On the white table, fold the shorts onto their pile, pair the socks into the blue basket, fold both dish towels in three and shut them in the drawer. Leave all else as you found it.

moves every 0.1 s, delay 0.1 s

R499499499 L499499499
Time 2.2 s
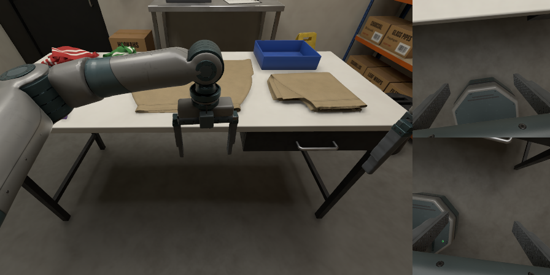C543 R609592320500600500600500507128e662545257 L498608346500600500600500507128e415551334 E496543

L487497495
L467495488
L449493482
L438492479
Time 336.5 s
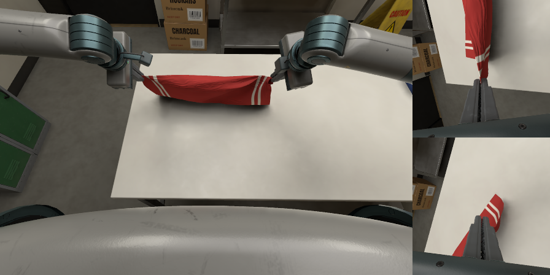C563 R555622365501587549519548414003e635571309 L444622366500587549499549413002e363545315 E500563

R499528466496502501500 L500527466496500500500
R500528467496502501500 L500527466496500500500
R500528466495502501500 L500528466495500500500
R500529467494501501500 L500529467495500500500
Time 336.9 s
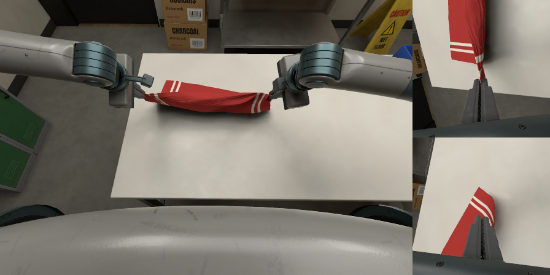C563 R554630356501589545516545412003e636576306 L444630356500589545499545411002e362549314 E500563

R500530467494501501500 L500530467494500500500
R500530468494500500500 L500531467494500500500
R500530467493500500500e501513491 L500530468493500500500
R499530467493500500500e501513492 L500531468493500500500
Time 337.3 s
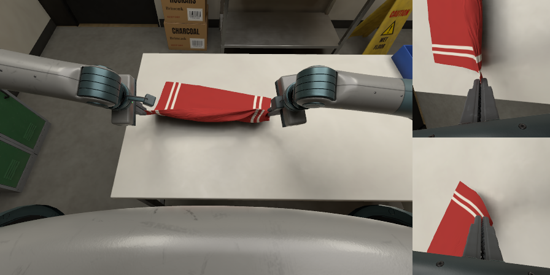C563 R554641344500592539515539409003e637581302 L444641345500592539500539408002e362556314 E500563

R500531468493500500500e501513491 L500531467493500500500
R500531468493500500500 L500531468493500500500
R500531468493500500500 L500531468493500500500
R499532468492500500500 L500532468492500500500
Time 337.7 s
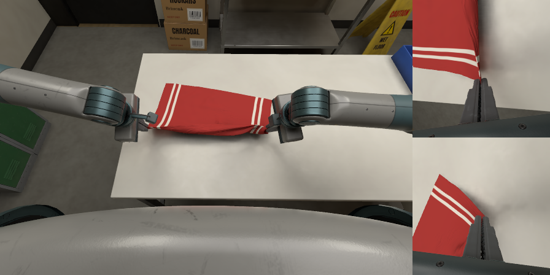C563 R554650335500594533515532407003e638586299 L444650336500594533499533406002e363563313 E500563

R499531470492500500500 L500531470492500500500e503517499
R499527475493500500500 L500526475493500500500e503513500
R500521480495500500500 L499520480494500500500
R500512488497500500500 L500512487
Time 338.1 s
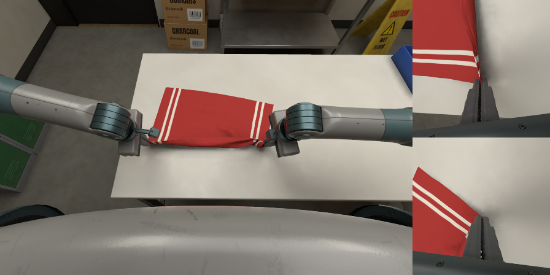C563 R554662324500597524515523404003e637591296 L444662325500597524499524403002e364569313 E500563

R500505493
hold
hold
hold
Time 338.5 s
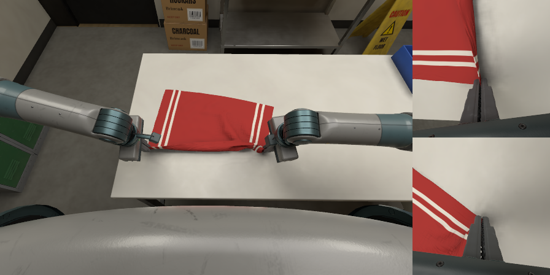C563 R554665321500598521515521403003e637593295 L444665322500598521500521402002e364571313 E500563

hold
hold
R499499500 L499499500
hold
L499500500
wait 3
R500500499500500500533
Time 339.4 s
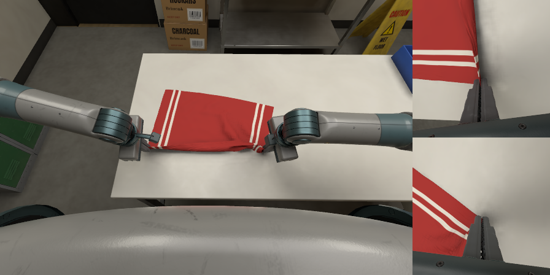C563 R554665322500598521515521403003e637593295 L444665322500598521500521402002e364571312 E500563

hold
hold
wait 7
R500498500
R500495500e500494501 L500500499e501498500
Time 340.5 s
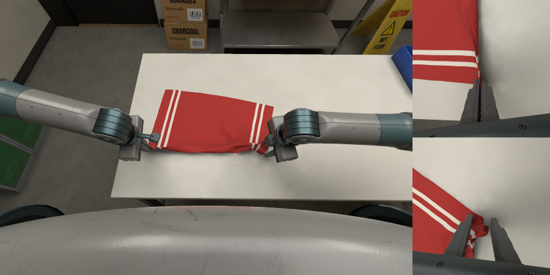C563 R554665322500598521515521403036e637593295 L444665322500598521500521402002e364571312 E500563

R500491500e500490501 Le501496500
R500487499e500486501 Le502494500
R500483499e500483501 Le503493499
R500479499e500479501 Le503492499
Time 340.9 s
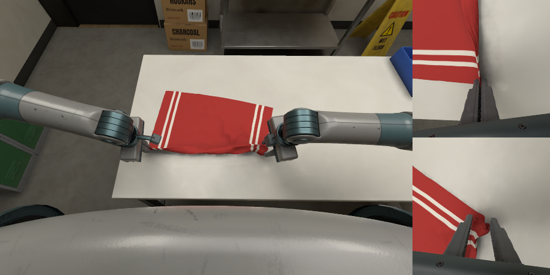C563 R554665322500598521515521403036e637593295 L444668322500598521500521402002e364573312 E500563

R500476499e500476500 Le504490499
R500474498e500474500 Le504489499
R499473498e500474500 Le505489499
R499473499e500474500 Le505489499
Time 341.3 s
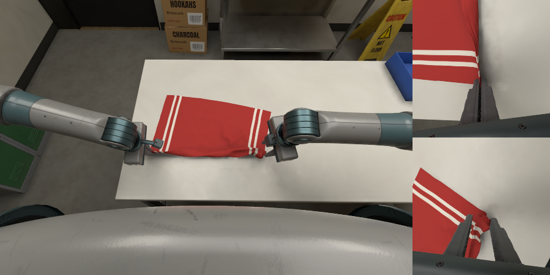C563 R554665322500598521515521403036e637593295 L444676322500598521500521402002e365578312 E500563

R500475499e500475500 Le505489499
R500477499e500476500 Le504489499
R500479499e500479501 L500499499e504490499
R500483499e500483501 Le503492499
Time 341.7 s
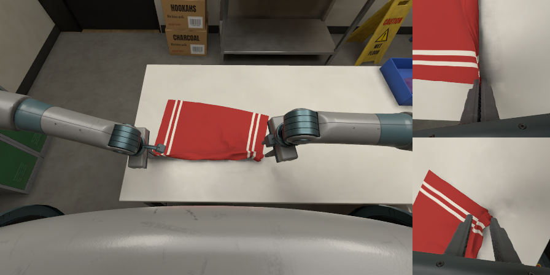C563 R554665322500598521515521403036e637593295 L444683322500598521500521402002e367581311 E500563

R500487499e500488501
R500492499
hold
hold
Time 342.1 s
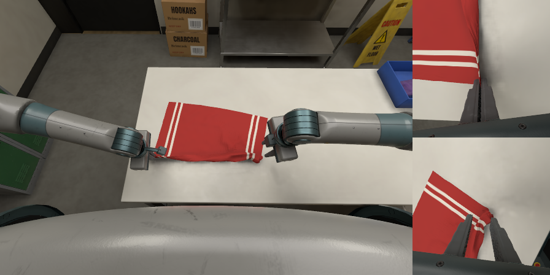C563 R554665322500598521515521403036e637592295 L444688322500598521500521402002e368584311 E500563

hold
L499499497502500500500
L499499496505500500500
L499500493509500500500
L499500491512500500500
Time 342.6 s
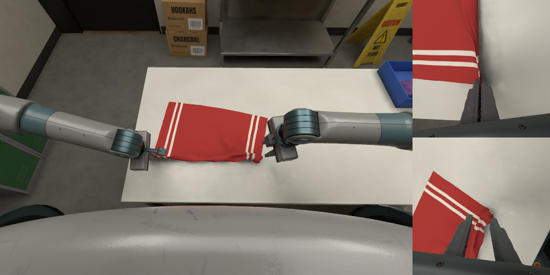C563 R554665322500598521515521403036e637592295 L443688322500597523499523403002e367585310 E500563

L498500490514500500500
L498499490514500500500
L499499491512500499500
L500499493509500499500
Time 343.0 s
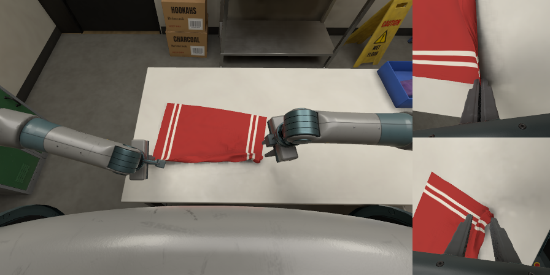C563 R554665322500598521515521403036e637592295 L443688320500594534499534406002e366591306 E500563

L500499495506500500500
L500499497503500500500
L500499499
hold
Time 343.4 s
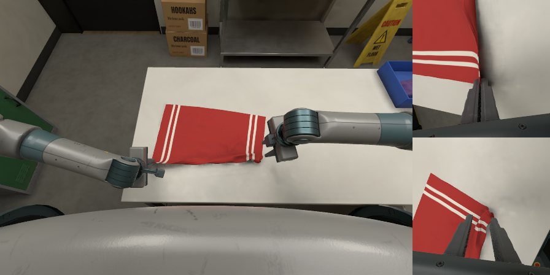C563 R554665322500598521515521403036e637592296 L443688318500590543500543410002e366595303 E500563

hold
hold
L500499499500500500516
hold
hold
